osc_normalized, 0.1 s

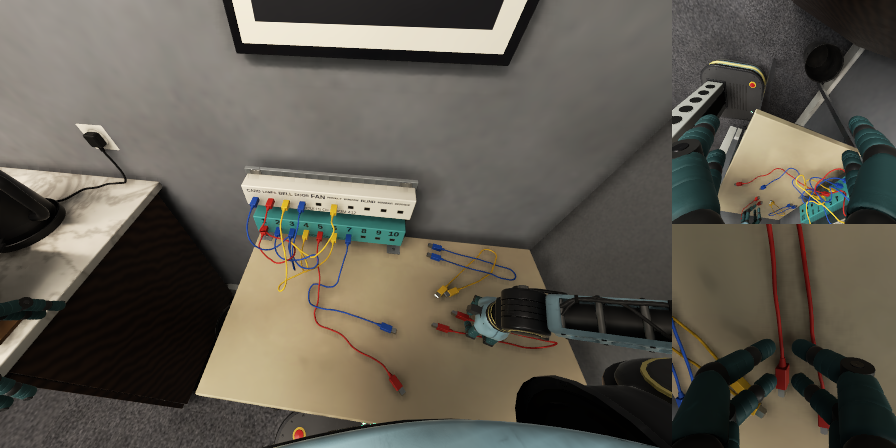R 275 -393 815, 22 -19 -96, -80 53 -29, 14, tips 19 -15 131, 19 15 131, -19 15 131, -19 -15 131. L 303 439 1021, 5 -26 -96, 99 16 1, 112, tips 19 66 131, 19 -66 131, -19 -66 131, -19 66 131. Base. Camera 126 -12 1447, 63 -11 -77, -17 -99 0

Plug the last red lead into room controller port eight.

[-0.001, 0.002, -0.023, -0.002, -0.008, -0.001, 0.75, 0.000, 0.000, 0.000, 0.000, 0.000, 0.000, 0.000, 0.000, 0.000, 0.000, 0.000, 0.000, 0.000, 0.000, 0.000, 0.000, 0.000, 0.000, -1.00, 0.000, 0.000, 0.000, 0.000, 0.000, 0.000, 0.000, 0.000, 0.000, 0.000, 0.000, 0.000, 0.000, 0.000, 0.000]
